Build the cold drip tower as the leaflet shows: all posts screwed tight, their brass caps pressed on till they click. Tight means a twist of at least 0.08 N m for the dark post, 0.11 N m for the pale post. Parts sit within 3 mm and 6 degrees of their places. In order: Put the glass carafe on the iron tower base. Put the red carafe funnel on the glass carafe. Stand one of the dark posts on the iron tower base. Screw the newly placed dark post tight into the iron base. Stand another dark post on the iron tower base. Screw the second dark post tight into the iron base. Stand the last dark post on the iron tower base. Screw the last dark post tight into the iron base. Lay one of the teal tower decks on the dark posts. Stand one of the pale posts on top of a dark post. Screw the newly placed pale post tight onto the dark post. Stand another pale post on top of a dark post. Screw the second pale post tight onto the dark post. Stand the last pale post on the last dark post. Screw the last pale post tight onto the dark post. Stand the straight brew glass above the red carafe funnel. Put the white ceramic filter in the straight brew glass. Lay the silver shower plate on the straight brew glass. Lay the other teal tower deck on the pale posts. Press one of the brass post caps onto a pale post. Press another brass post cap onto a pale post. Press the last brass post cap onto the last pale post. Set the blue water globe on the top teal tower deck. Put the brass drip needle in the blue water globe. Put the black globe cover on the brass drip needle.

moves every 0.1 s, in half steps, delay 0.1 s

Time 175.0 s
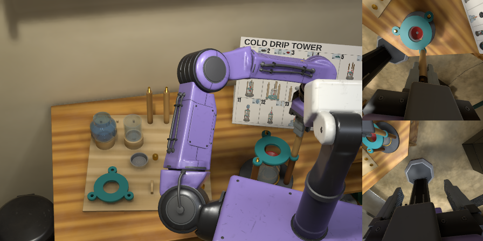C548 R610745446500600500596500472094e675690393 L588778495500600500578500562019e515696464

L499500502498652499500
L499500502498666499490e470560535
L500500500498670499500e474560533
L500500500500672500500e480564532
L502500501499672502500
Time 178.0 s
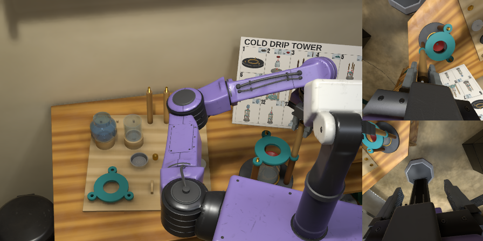C548 R610746446500600500596500472094e675690393 L588779495499600500420500560027e507740477

L500498500501328498500
L500498500501328498500e495446496
L500498500500328500500
L498500499500328500500e499442492
L500500500500328500500e500442490
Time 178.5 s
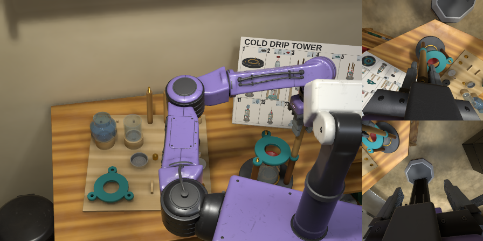C548 R610745446500600500596500472094e675690393 L588778495500600500411500455027e506729477

L500500500500328500500
L500498500500328500500e503444487
L500498500500328500500
L497498500500328500500e508446483
L500500500501328498500
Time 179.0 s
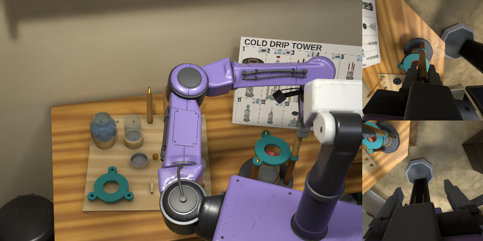C548 R610745446500600500596500472094e675690393 L588779495499600500502500400027e507718475

L500500500501328498500e512444479
L500498500500328500500
L500498500500328500500e518444474
L500498500500328500500
L500498500500326500500e525446468
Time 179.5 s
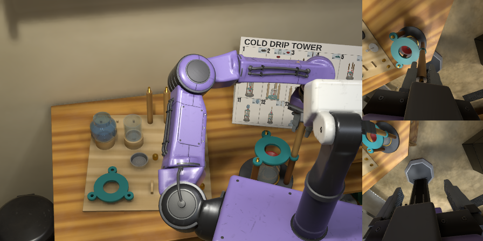C548 R610745446500600500596500472094e675690393 L588779495500600500585500448027e509707470

L500498500500332500500
L499498502500352500500e525454468
L499500502500382500486
L499500502500422500500
hold
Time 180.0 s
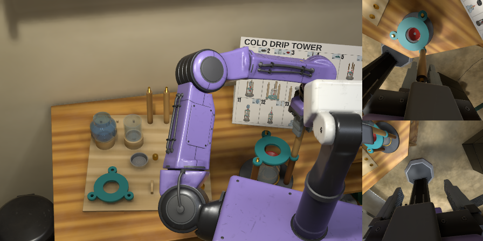C548 R610745446500600500596500472094e675690393 L588778495500600500583501556027e514697464

L500500500
hold
hold
L500500500502500501490
hold
hold
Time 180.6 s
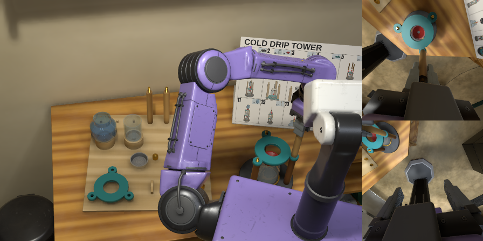C548 R610745446500600500596500472094e675690393 L588778495500600500571500571019e515695463

hold
L500502500500524500500e493512509
L500504500500552500500
L500506500500594500500e479536527
L499508502500628500500
L499508502500652500500e472556536
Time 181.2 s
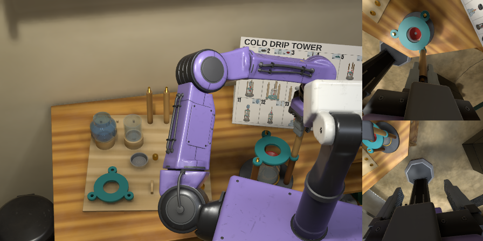C548 R610745446500600500596500472094e675690393 L588778495500600500583500555019e514697465

L499508502500664500500e472560536
L499508502500668500500e473564535
L500508503500670500500e478564531
L502508501500672500500e481564528
L502508501500672500500e483562525
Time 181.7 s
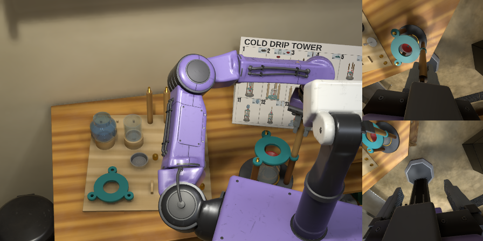C548 R610745446500600500596500472094e675690393 L588779495500600500585500448019e509707471

L502508501500672500500e487562523
L502508501500670500500e490562520
L502508501500670500500e491564518
L503508500500670500500e493560515
L503508500499670502500e497562513
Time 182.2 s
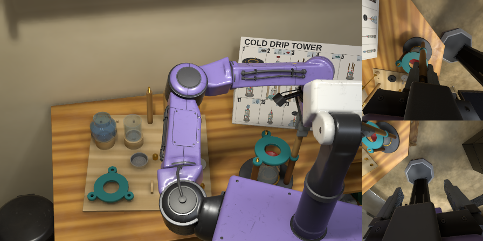C548 R610745446500600500596500472094e675690393 L587779495500600500492500400019e506718475

L503508500499670502500e499564512
L503508500499672502500e498560509
L501508498499672502500e499560507
L501508498499672502500e503558505
L501508498499670502500e506562505
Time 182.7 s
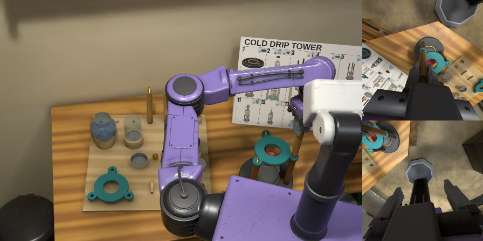C548 R610745446500600500596500472094e675690393 L588779495500600500412500452019e506729477

L501508498499670502500e506560502
L501508498499672502500e510564500
L500508497499672502500e511562499
L500508500499674502500e511566496
L500508500499674502500e512562494
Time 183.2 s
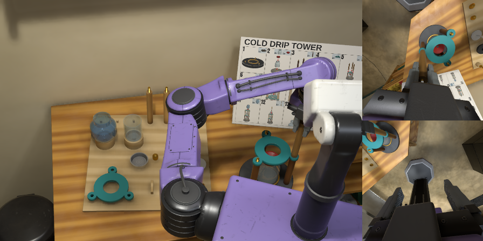C548 R610745446500600500596500472094e675690393 L588779495500600500417500555020e507739477

L502506501499670502500e516560492
L500506500500648500500
L500506500500620500500
L500506500500580500500
hold
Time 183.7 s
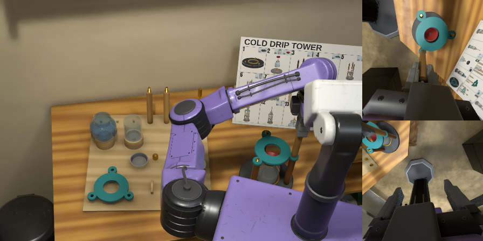C548 R610745446500600500596500472094e675690393 L588779495500600500509500600019e510749476

hold
hold
hold
hold
L500504500500502500513
hold
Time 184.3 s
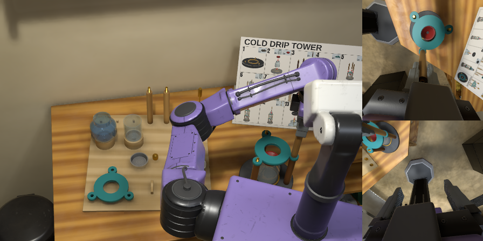C548 R610745446500600500596500472094e675690393 L588779495500600500521500598019e510751476

hold
hold
hold
hold
L500488500
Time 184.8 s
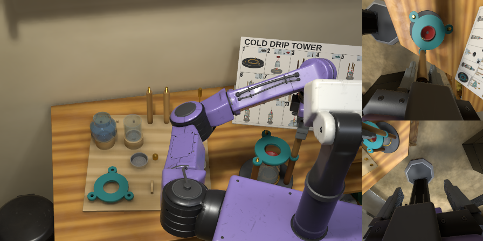C548 R610745446500600500596500472094e675690393 L588780495500600500522500598032e510751476

L500472500
L500444500
L500418500500496500500e507434508
L497400500500478503500e504412508
L492394504500452503500e496388502
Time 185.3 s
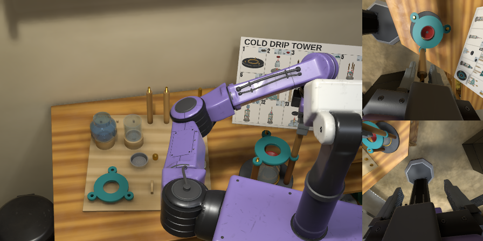C548 R610745446500600500596500472094e675690393 L588774495500600500522500598032e510746477

L479410511501418506500e484382498
L464434523499390504500
L442468536498374506500
L425498548498366506500
L410522557496364505500e431468491
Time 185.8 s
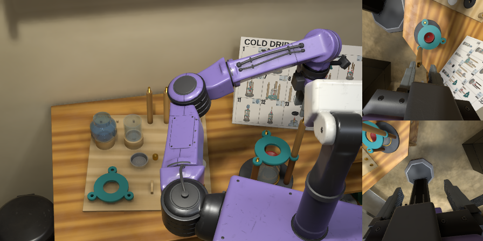C548 R610745446500600500596500472094e675690393 L585759496497600499481500598032e507726477

L406534561496362505503e426486491
L402540563495362503500e431492491
L402542563495362503500e430496489
L402542563493362502500e431500487
L402544563493362502500e433506485
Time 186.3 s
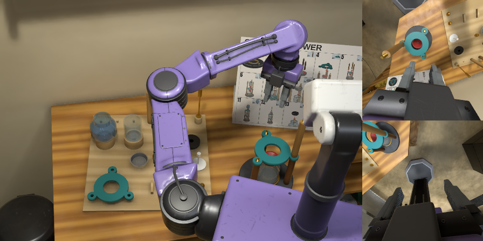C548 R610745446500600500596500472094e675690393 L568763507497600494412500547035e494722475

L404542565493364499500
L405544566493364499500
L405544566494364498500
L405544566495362496500e440508479
L405542566497362495500e440516479
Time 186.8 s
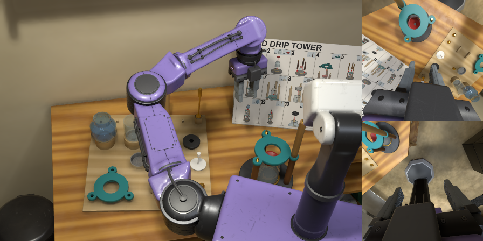C548 R610745446500600500596500472094e675690393 L549772521506599489412500452035e482723472

L406542569497362495503
L405542570498362493500
L403544572498364493500
L403542572501364493500
L403542572502364491500e462512480
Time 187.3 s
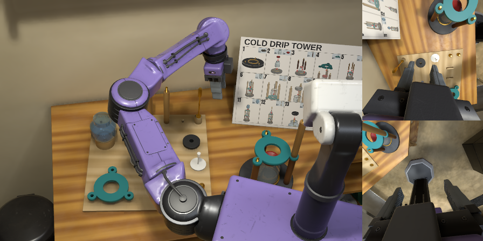C548 R610745446500600500596500472094e675690393 L531780534516599497484500401038e472725468

L401542572503362492500e466512481
L398544572505362494500e474510485
L398544572507362495500e485508493
L396544571505364497500e495504496
L400542569507366498500e508504506
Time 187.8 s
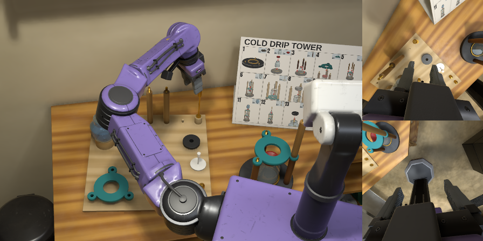C548 R610745446500600500596500472094e675690393 L514787546517598512560500420038e466727465

L404538565507374498503e515504510
L421530552508396499500e517502511
L439522539507422501500e517502511
L464514523504454501500e514500508
Le508504506
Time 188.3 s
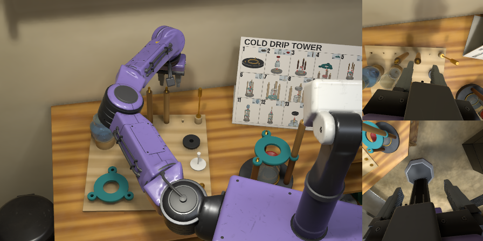C548 R610745446500600500596500472094e675690393 L495795559502597525600500493041e468727466

hold
hold
hold
hold
L502508501
L500522503
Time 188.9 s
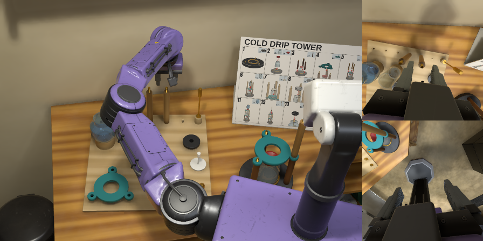C548 R610745446500600500596500472094e675690393 L493796560499597526600500503041e469728467

L500546503
L500568503
L500582503
L502586501
L500574500
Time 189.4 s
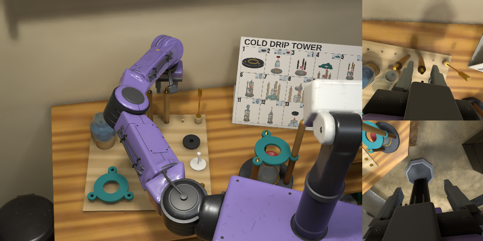C548 R610745446500600500596500472094e675690393 L493806561499597526600500503041e471731468

L501556498
L498534499
hold
hold
L500502500
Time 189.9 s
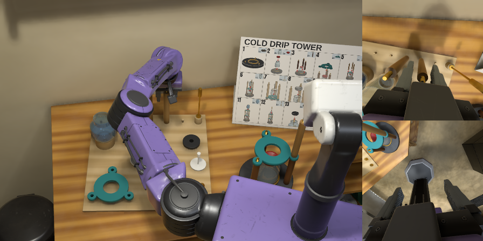C548 R610745446500600500596500472094e675690393 L493815561499597526600500503041e473735469

hold
L500500500500500500472
hold
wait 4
L500488500500500500490
L504472498500498500500
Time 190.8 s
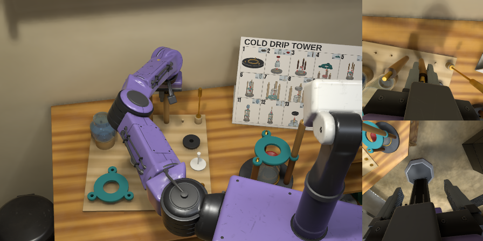C548 R610745446500600500596500472094e675690393 L493815561499597526600500503019e473735470

L515446491500490500500e488476493
L530428481500480500500
L560420466500470500500
L585424450500464500500
L606430438500460500500
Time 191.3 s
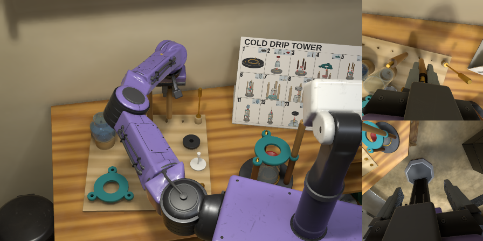C548 R610745446500600500596500472094e675690393 L496806559497597526599500511019e471730468

L616434433500460500500e520440498
L618436430500458500500e529446502
L619438428498458499500
L619438428498458499500
L619438428497460500500
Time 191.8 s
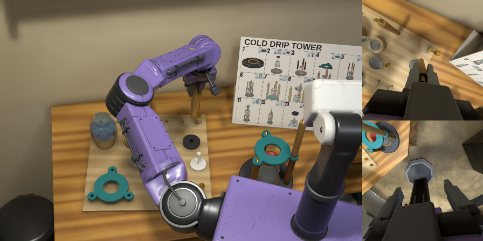C548 R610745446500600500596500472094e675690393 L517794547491596525593500536019e474719467

L619436428499460502500e568442505
L619436428499460502500
L621436427500458500500
L619438428500458500500
L619436428500458500500e593446491
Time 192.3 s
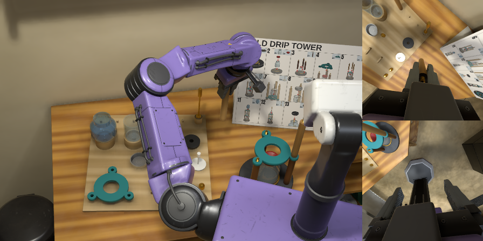C548 R610745446500600500596500472094e675690393 L537783535485597522582500557019e487708468

L617438429500460500500e595452488
L613440431498462499500e592460486
L602446438500466500500e588464482
L582458450498472499500
L558470464500480500500
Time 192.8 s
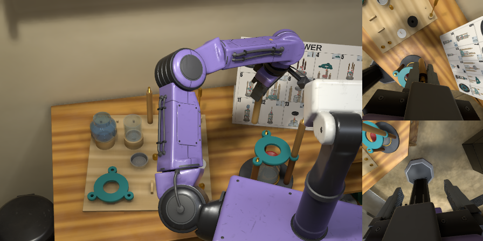C548 R610745446500600500596500472094e675690393 L561770521480597516562500578019e504698466

L533482480
hold
L505496497
hold
hold
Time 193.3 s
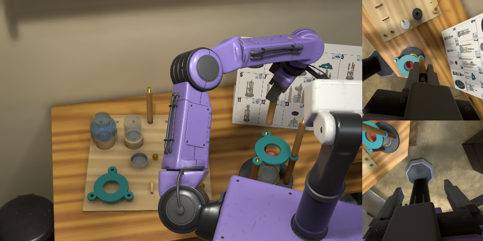C548 R610745446500600500596500472094e675690393 L568767516478597515555500583019e511696464

hold
L500508500
L499520502
L499536502
L499548502
L500548500
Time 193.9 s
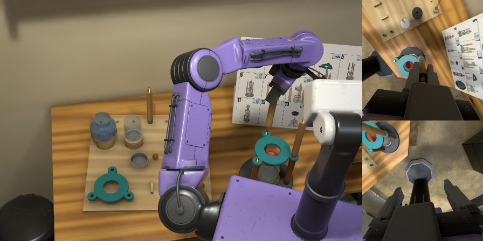C548 R610745446500600500596500472094e675690393 L568770517478597515555500583019e511696464

L498542499e499518512
L498534499
L500526500
L500518500
hold
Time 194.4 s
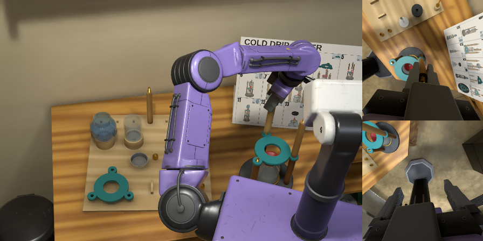C548 R610745446500600500596500472094e675690393 L568776516478596515555500583019e511699466

hold
hold
hold
L501504498498500499510
hold
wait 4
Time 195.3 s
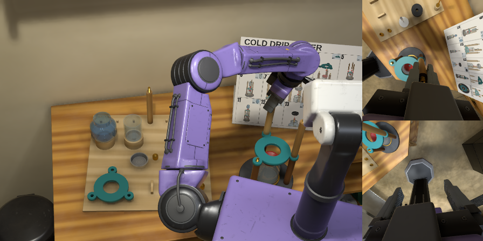C548 R610745446500600500596500472094e675690393 L568777517478597514555500583019e511700466

hold
hold
L500500500497500495500
L504500498489500481500
L505500497481500470500
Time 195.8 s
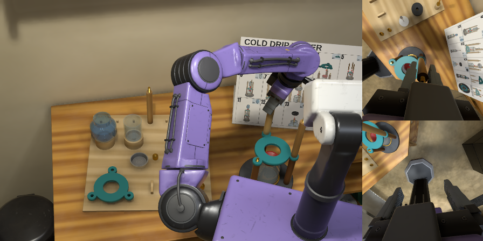C548 R610745446500600500596500472094e675690393 L568778516479597514556500583029e511700467

L508498496476498463500
L505498497479492466500e448526515
L504500498486478476500
L501500498493466487500
L501500498497456495500
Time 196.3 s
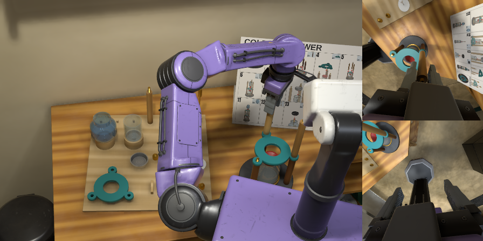C548 R610745446500600500596500472094e675690393 L569778516496600502554500584029e503703469

L501500498498460499500
L501498498500472500500
hold
hold
L500500500500498500484
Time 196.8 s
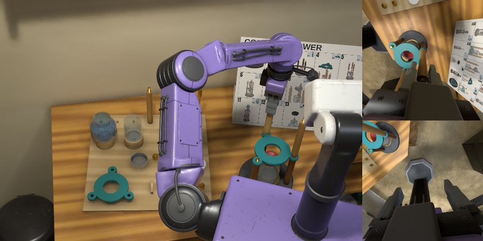C548 R610745446500600500596500472094e675690393 L570778516500600500533500594029e503702468

hold
hold
hold
hold
L500500500500500500490
hold
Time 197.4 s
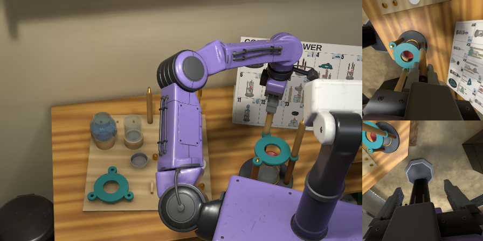C548 R610745446500600500596500472094e675690393 L570778516500600500532500595019e503702468

hold
L500500500500524500500
L500500500500554500500e487520510
L500500500500596500500
L500500500498632499500e475542519
L500500500498654499500
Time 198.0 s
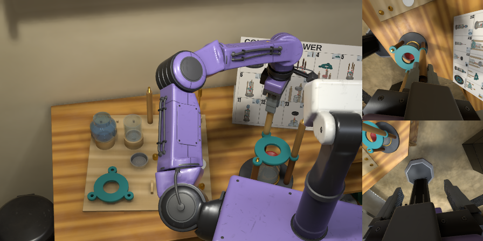C548 R610745446500600500596500472094e675690393 L570778516500600500545500589019e502704469

L500500500498666499500e474554520
L500500500498670499500
L500500500498672499500e479554517
L500500500498672499500
L500500500498672499500e486550515
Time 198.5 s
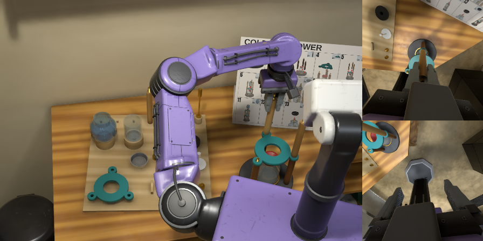C548 R610745446500600500596500472094e675690393 L569778516500600500600500499019e498713472

L501500498498672499500
L503500500500672500500e490554513
L503500500500672500500
L502500501500672500500
L502500501500672500500e497546508
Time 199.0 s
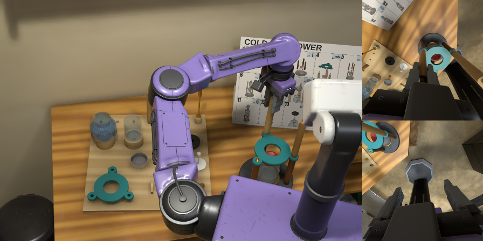C548 R610745446500600500596500472094e675690393 L569778516500600500543500410019e496722475

L501500498500672500500
L501500498500672500500e498548506
L501500498500672500500
L501500498500672500500e503552505
L501500498500672500500
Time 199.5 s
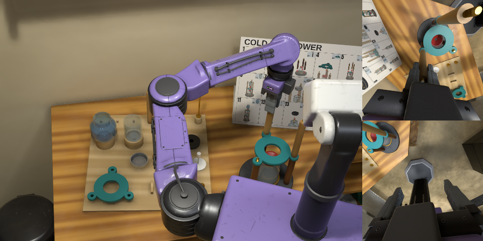C548 R610745446500600500596500472094e675690393 L569778516500600500438500422019e495730476

Re499500502 L501500498500672500500e508552503
L500500500500672500500
L500500500500672500500e512548501
L500500500500668500500
L500500500500648500500e511544499
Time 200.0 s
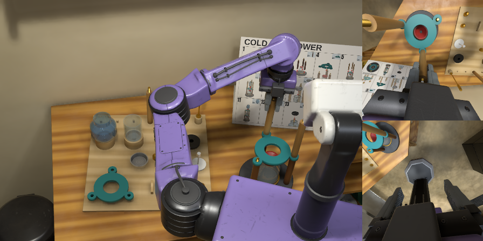C548 R610745446500600500596500472094e675690393 L570778516500600500402500522019e497739477

L500500500500616500510
L500500500500552500508
L501502498500488500500
L501500498500422500500e494482501
L500500500500376500500
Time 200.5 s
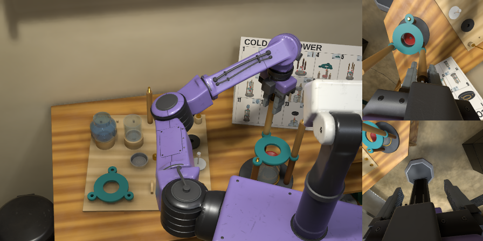C548 R610745446500600500596500472094e675690393 L570778516500600500436500577027e498744477

L500500500500348500500e492462501
L499498502500334500500
L500500500500330500500e493456499
L498500499500328500500
L498500499500328500500e492458497
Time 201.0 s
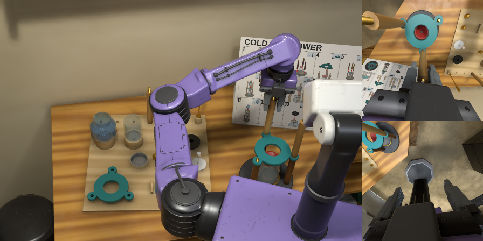C548 R610745446500600500596500472094e675690393 L570778516500600500400500507027e497737477

L498500499500328500500
L500498500500328500500e497458495
L500498500500328500500
L500498500500328500500e502454494
L500500500500328500500
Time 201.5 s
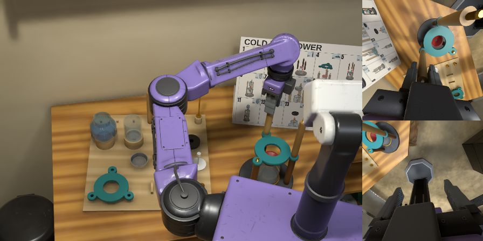C548 R610745446500600500596500472094e675690393 L570778516500600500450500414027e496728476

L500500500500328500500e503458492
L500500500500328500500
L500500500500328500500e507458491
L500498500500328500500
L500498500500328500500e510456487
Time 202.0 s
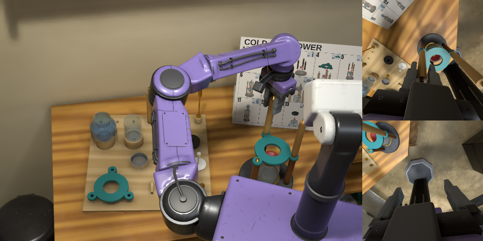C548 R610745446500600500596500472094e675690393 L570778516500600500556500417027e496719474

L500498500500328500500
L500500500500328500500e517454485
L500500500500328500500
L500500500500328500500e518454481
L500498500500332500500
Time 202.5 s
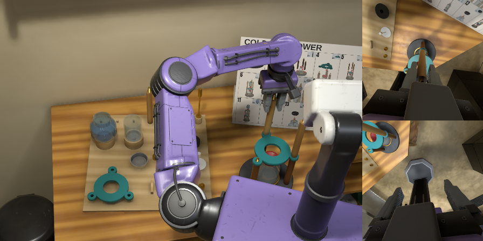C548 R610745446500600500596500472094e675690393 L570778516500600500597500525027e499710472

L498498499500352500500e518462484
L498498499500384500486
L498500499500446500500
L500500500500510500500
L500500500500578500500e486526512
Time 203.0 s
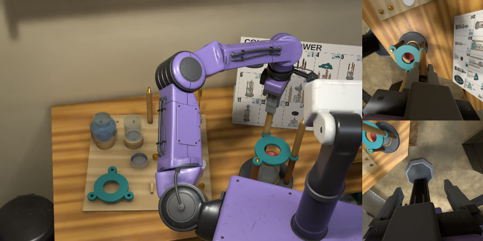C548 R610745446500600500596500472094e675690393 L570778516500600500544500590019e503703469

L500500500500624500500
L500500500500654500490e474548520
L499500502500666500500
L499500502500670497500e477554520
L499500502498670499500
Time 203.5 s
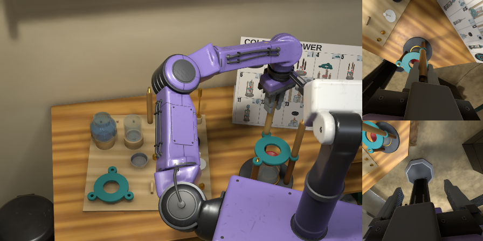C548 R610745446500600500596500472094e675690393 L570778515500600500591500542019e500709471

L502500501501672498500e483550515
L502500501500672500500
L502500501500672500500e486552512
L502500501498672499500
L502500501498672499500e491552511
